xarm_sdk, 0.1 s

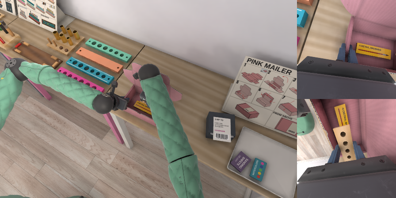R 851 -82 119, 0 -1 -100, 98 18 0, 40. L 806 65 52, 63 12 -76, 18 -98 -1, 9. Base. Camera 502 -427 959, 36 37 -86, 64 -76 -7
right.set_servo_cartesian([850.6, -82.2, 119.3, 179.9, 0.3, 100.4])
right.set_gripper_position(306)
left.set_servo_cartesian([805.8, 64.6, 52.0, -179.4, -40.1, 10.1])
left.set_gripper_position(70)
base.move(0.0, 0.0, 0.0)

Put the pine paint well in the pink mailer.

right.set_servo_cartesian([845.5, -49.4, 92.4, 179.9, 0.2, 100.4])
right.set_gripper_position(244)
left.set_servo_cartesian([806.0, 66.3, 50.5, -179.0, -40.1, 9.8])
left.set_gripper_position(50)
